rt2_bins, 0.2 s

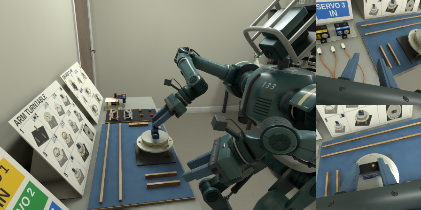R 524 -2 156, 74 1 -67, 0 -100 -1, 39. L 490 310 170, 66 -39 -64, -51 -86 0, 38. Base. Camera 650 693 495, -17 -92 -36, -98 17 3

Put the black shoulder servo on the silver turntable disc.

0 128 128 125 128 128 127 254 128 128 128 128 128 128 166 128 128 128
